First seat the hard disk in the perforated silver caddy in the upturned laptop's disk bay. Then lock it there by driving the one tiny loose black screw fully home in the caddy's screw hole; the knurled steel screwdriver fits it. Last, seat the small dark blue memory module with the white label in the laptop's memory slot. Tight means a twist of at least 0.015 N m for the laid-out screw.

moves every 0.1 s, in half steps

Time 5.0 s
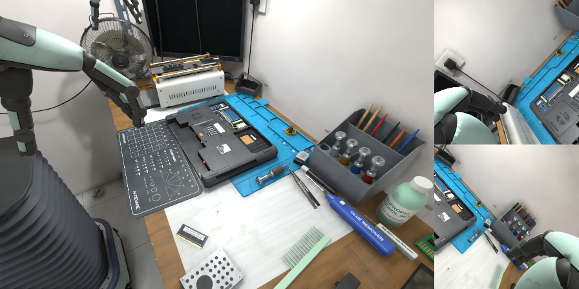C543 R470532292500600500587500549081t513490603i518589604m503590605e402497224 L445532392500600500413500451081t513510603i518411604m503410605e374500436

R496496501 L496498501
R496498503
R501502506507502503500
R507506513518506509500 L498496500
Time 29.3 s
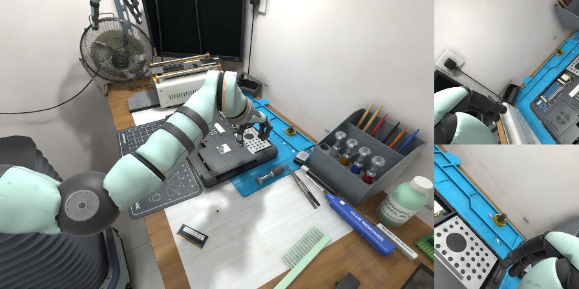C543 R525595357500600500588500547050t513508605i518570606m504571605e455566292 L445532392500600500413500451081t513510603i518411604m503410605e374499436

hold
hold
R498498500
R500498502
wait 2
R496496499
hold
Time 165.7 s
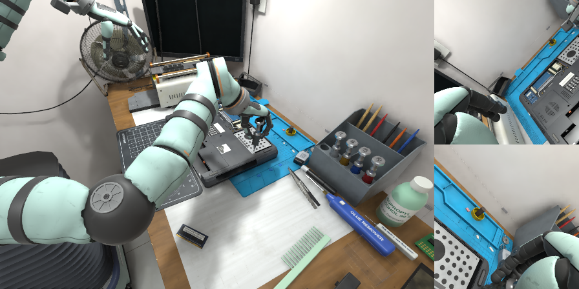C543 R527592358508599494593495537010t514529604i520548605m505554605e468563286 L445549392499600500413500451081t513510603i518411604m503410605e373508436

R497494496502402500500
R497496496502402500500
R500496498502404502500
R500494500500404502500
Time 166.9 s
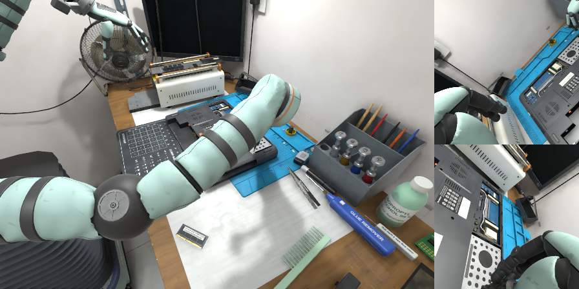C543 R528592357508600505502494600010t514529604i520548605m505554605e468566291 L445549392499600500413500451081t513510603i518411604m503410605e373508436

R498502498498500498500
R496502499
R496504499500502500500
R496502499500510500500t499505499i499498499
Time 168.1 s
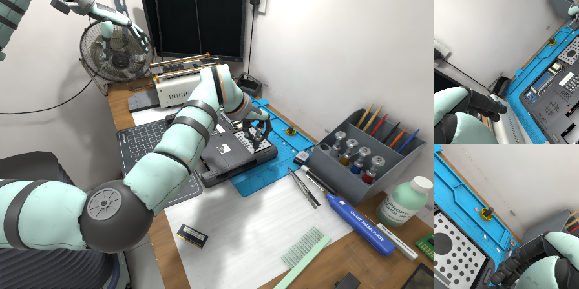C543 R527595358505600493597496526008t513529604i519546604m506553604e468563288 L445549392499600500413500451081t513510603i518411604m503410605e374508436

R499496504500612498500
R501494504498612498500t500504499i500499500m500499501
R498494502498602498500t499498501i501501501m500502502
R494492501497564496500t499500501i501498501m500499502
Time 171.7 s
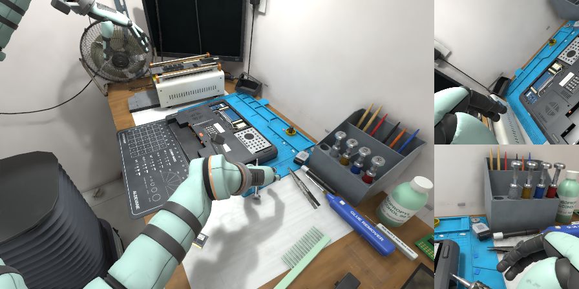C543 R527605337507575565599500490036t512516605i520563605m506564605e456573250 L445549392499600500413500451081t513510603i518411604m503410605e373508436

R499512504502494498500
R496512503
R496512501
R496510501
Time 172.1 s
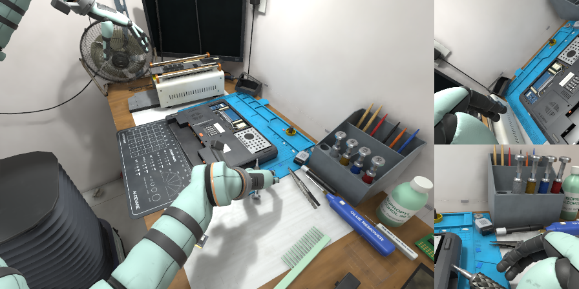C543 R527609337506575566600499492036t512516605i520563605m506564605e456575250 L445549392499600500413500451081t513510603i518411604m503410605e373508436

R498510500
R498506500
R498502500500500500500
hold
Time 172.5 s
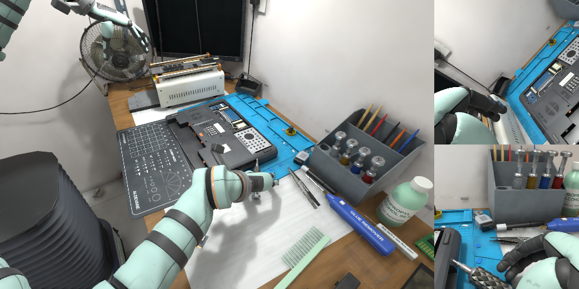C543 R527611337506575566600500492036t512516605i520563605m506564605e456577250 L445549392499600500413500451081t513510603i518411604m503410605e373508436

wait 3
Rt500505500i500497500m500497500
R496494501t500507500i500495500m500495500
Rt500507500i500495500m500495500
Rt500506500i500495500m500495500
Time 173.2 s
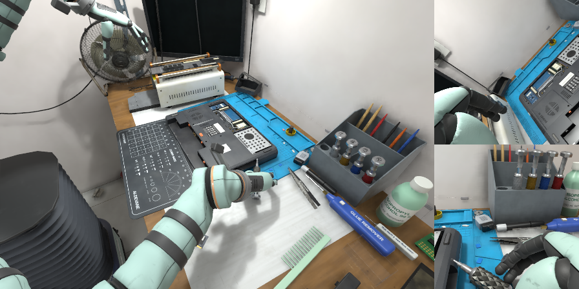C543 R527610337506575566600500492024t512522605i520559605m506559605e456576250 L445549392499600500413500451081t513510603i518411604m503410605e373508436

R498496500t500505500i500495500m500495500
Rt500505500i500495500m500495500
Rt500505500i500495500m500495500
Rt500501500i500499500m500495500
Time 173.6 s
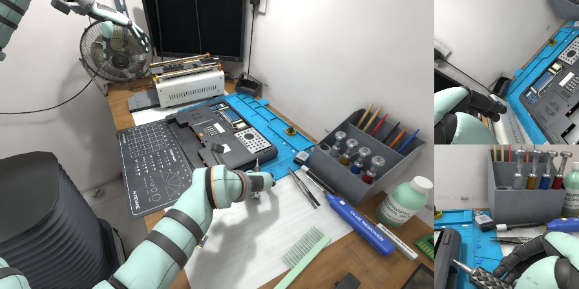C543 R527610337506575566600500492016t513526605i520554606m506554606e456576250 L445549392499600500413500451081t513510603i518411604m503410605e373508436

Rt500502499i500498499m500499499
Rt501507498i500497499m500498499
Rt501512496i499495498m500497498
Rt501513496i499494498m499495498
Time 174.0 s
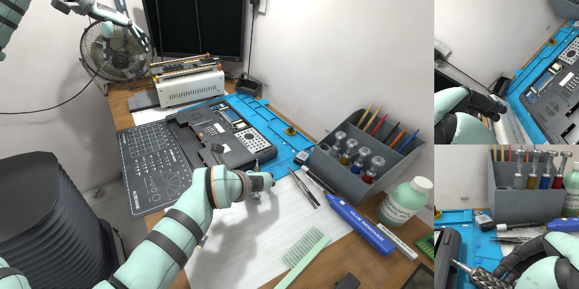C543 R527611337506575566600500492014t513527604i520554605m506554605e456577250 L445549392499600500413500451081t513510603i518411604m503410605e373508436

hold
hold
Rm500495498
R498490500
R498482500
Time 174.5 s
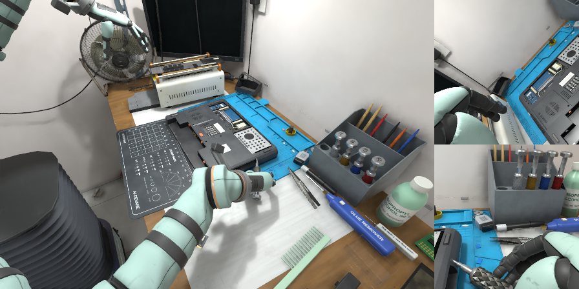C543 R527610337506575566600500492014t512527604i520554605m505554605e456576250 L445549392499600500413500451081t513510603i518411604m503410605e373508436

R497468496
R501458494
R505456493492496500500
R509460494483494497500
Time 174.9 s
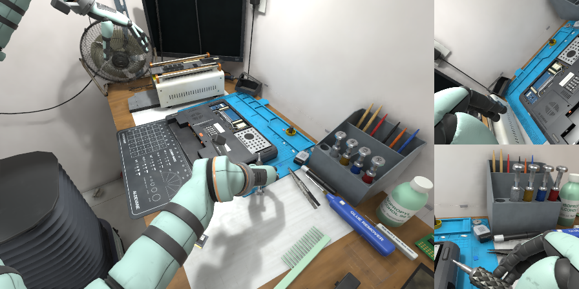C543 R528603336505577564600499493014t512527604i520554605m505554605e456572250 L445549392499600500413500451081t513510603i518411604m503410605e373508436

R513470504470490494500
R512478512460486492500
R514482518455484490500
R514484520453484489500
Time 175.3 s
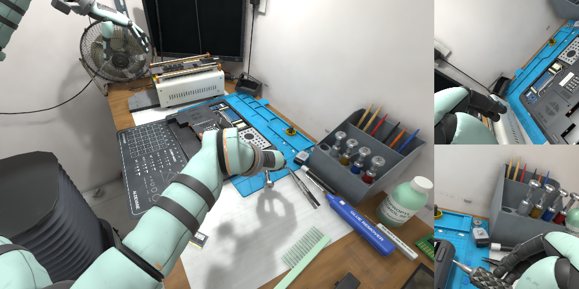C543 R532599337504591541600493504014t512527604i520554605m505554605e461568258 L445549392499600500413500451081t513510603i518411604m503410605e373508436

R514486520451484489500
R514486520451484489500
R512486520451484489500
R512488520451484489500
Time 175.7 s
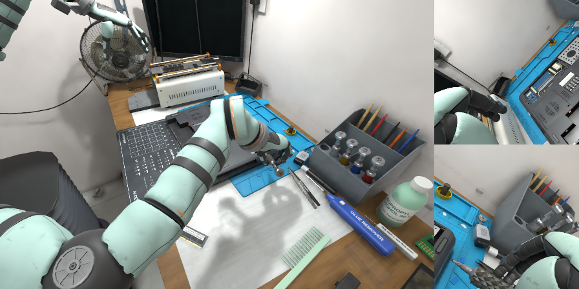C543 R536597340509599506597490520014t512527604i520554605m505554605e466566272 L445549392499600500413500451081t513510603i518411604m503410605e373508436

R512488520451484489500
R512488520451484489500
R512490520451482489500
R512492520453482489500
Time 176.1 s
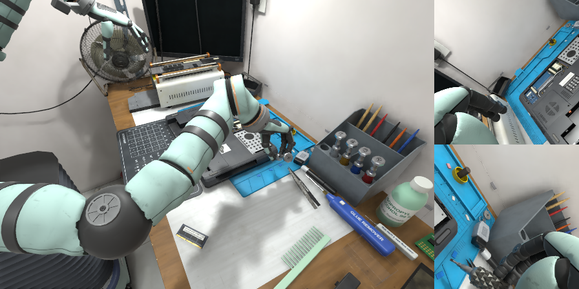C543 R539595343518594470593494536014t512527604i520554605m505554605e468563286 L445549392499600500413500451081t513510603i518411604m503410605e373508436

R508494521457486488500
R504498520464488491500
R499504518475492495500e496498544
R495508517487494496500
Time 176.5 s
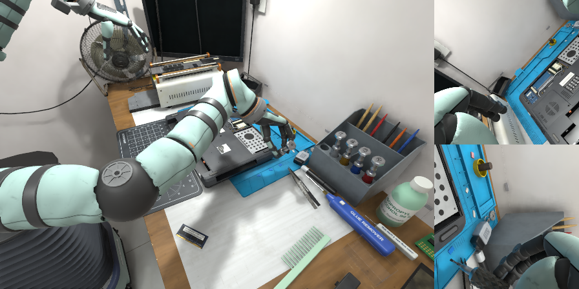C543 R542596347526581448589500545014t512527604i520554605m505554605e468562296 L445549392499600500413500451081t513510603i518411604m503410605e373508436

R492506512495498497500
R491506508500500498500
hold
hold
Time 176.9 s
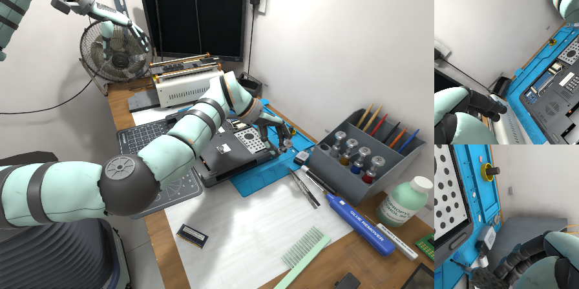C543 R541597349528580447589500546014t512527604i520554605m505554605e468563298 L445549392499600500413500451081t513510603i518411604m503410605e373508436

hold
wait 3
R495494497
hold
hold
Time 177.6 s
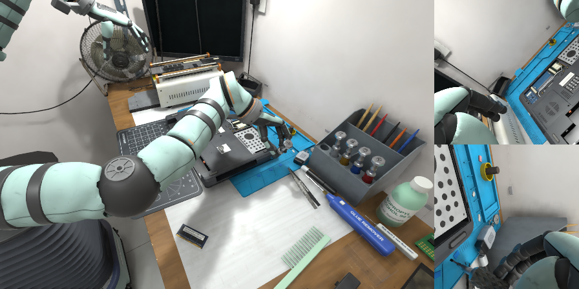C543 R541597349528580447589500546014t512527604i520554605m505554605e468563298 L445549392499600500413500451081t513510603i518411604m503410605e373508436

hold
R497496505505500503500t502509498i499495499
R495494507512500508500t502508498i499496499m500496498
R492492510520500510500t502507498
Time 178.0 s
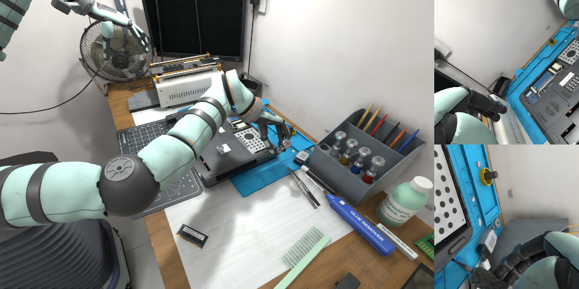C543 R540597350525584452589500546014t513527605i520554605m505553605e468563298 L445549392499600500413500451081t513510603i518411604m503410605e373508436

R491490508525500513500t501506498i500496499m500497499
R491490508529500515500
R491490508532500516500t500506499m500498500
R493490507532500516500i500498500
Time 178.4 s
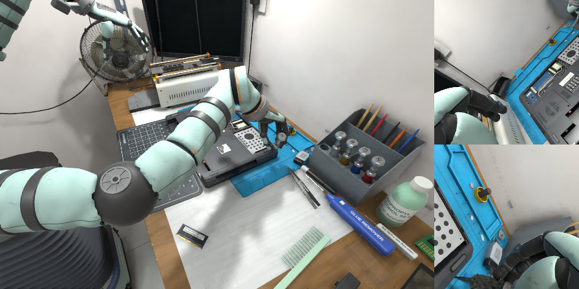C543 R539596353514595472589500546014t514527605i520552605m506554605e468563294 L445549392499600500413500451081t513510603i518411604m503410605e373508436

R495492505532500516500t499505499m500497499
R494494503530500517500
R494494503529500515500t499504499
R494494503529500515500
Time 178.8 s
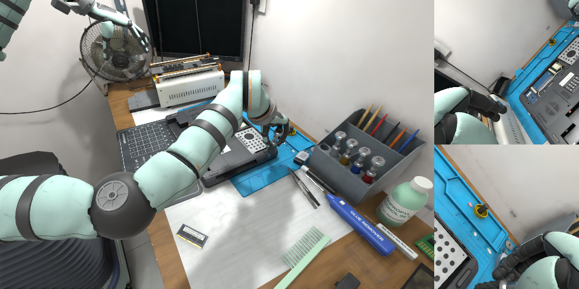C543 R538596354502600495589500546013t513527605i520552605m506554605e468564290 L445549392499600500413500451081t513510603i518411604m503410605e373508436

R494494503527500513500
R494496503520500510500
R496496501514500508500
Rm500498499
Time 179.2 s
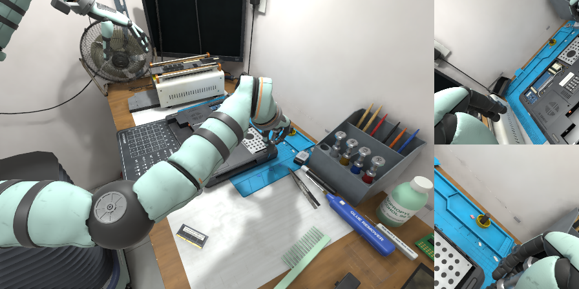C543 R538595355495599509589500546013t513527605i520552605m506554605e468566288 L445549392499600500413500451081t513510603i518411604m503410605e373508436

hold
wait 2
R496496501
R494498501
hold
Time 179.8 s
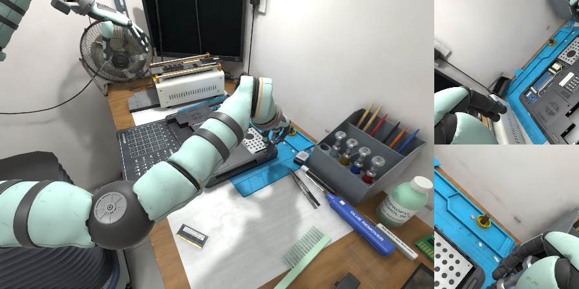C543 R537596355495600509589500546013t513527605i520552605m506554605e468566288 L445549392499600500413500451081t513510603i518411604m503410605e373508436

hold
R498496500
hold
R496494501t500505498i499498499m500496499
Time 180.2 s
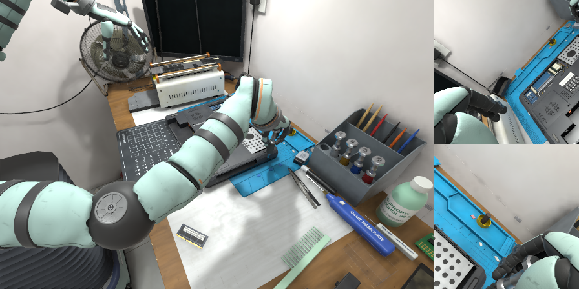C543 R538596356495600509589500546013t513527605i520552605m506554605e468566288 L445549392499600500413500451081t513510603i518411604m503410605e373508436

R496486499t501510497i499496499m499494498
R498478498t501513495i499495498m499492497
R497468496500496500500t501513496
R495460497500492500500
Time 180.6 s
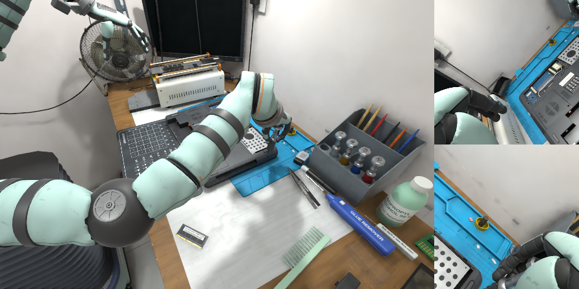C543 R538592355495599509588500547011t513529604i520550604m505554605e468564288 L445549392499600500413500451081t513510603i518411604m503410605e373508436

R492464500500482498500t500512496
R488474502499470496500
R483484505497458496500
R479492506497450496500
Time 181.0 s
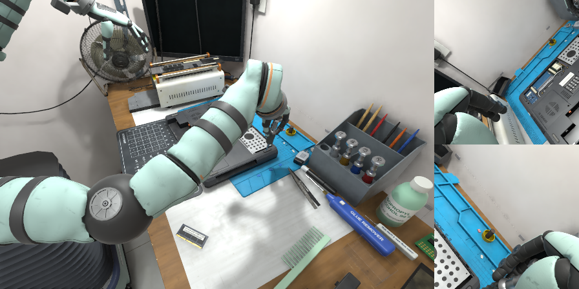C543 R536587356495600506576499566010t513529604i520550604m505554605e469563289 L445549392499600500413500451081t513510603i518411604m503410605e373508436

R477494508497446494500
R477494508497446494500
R477494508497446496500
R477494508497446496500
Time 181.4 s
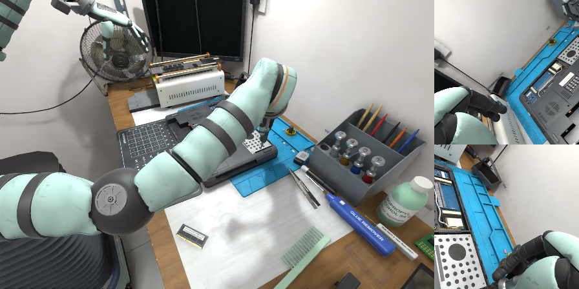C543 R532587357497600503542499591010t513529604i520550604m505554605e468563292 L445549392499600500413500451081t513510603i518411604m503410605e373508436

R475496509497448494500
R477500507497454494500t499511496m500492497
R485504505497466496500
R488510502500478498500
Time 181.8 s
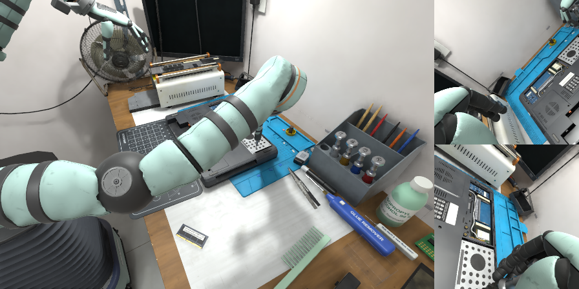C543 R528588359500600500509500600010t513529604i520550604m505554605e468562299 L445549392499600500413500451081t513510603i518411604m503410605e373508436

R490510500500490500500
R494508499
R496502499
hold
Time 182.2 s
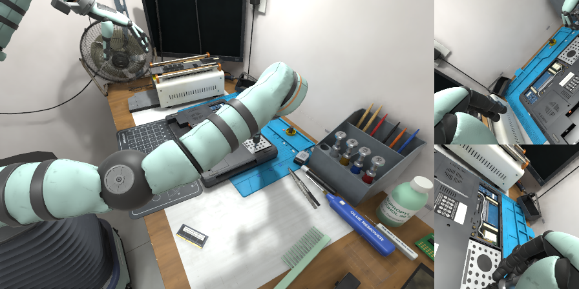C543 R528590359500600500504500600010t513529604i520550604m505554605e468562300 L445549392499600500413500451081t513510603i518411604m503410605e373508436

hold
hold
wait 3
R492500491506500499500
R491504483514502497500
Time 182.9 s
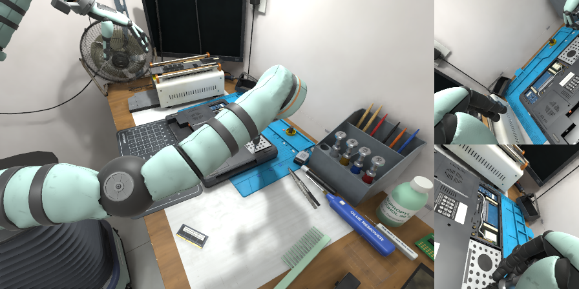C543 R527591358500600503505497600010t513529604i520550604m505554605e468564298 L445549392499600500413500451081t513510603i518411604m503410605e373508436

R491504485t498511496e501518471
R495502493e499500494
R496502499
R494504503 L496498503
